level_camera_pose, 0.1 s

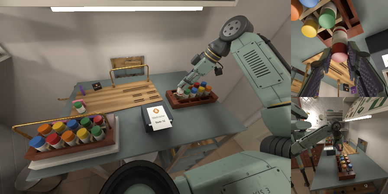R 192 283 402, -40 91 13, -31 0 -95, 28. Base. Head -8 43. Camera 420, 0 68 73, 100 0 0
R548571350460591513469500405028 B500500500 E500500

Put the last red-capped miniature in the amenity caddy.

R548572350459590514469500405024
